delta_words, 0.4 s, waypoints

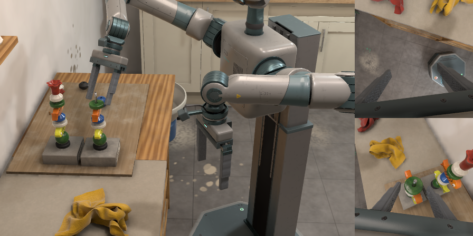R -281 902 1593, -27 85 -46, -86 0 51, 72. L 96 871 1137, 0 100 0, -38 0 92, 128. Base. Camera 2018, 0 52 85, 100 0 0

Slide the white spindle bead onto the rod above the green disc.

R left 10 up 3 away 101 cw 10 close 13 L up 1 away 2 tipaway 0 B500500500
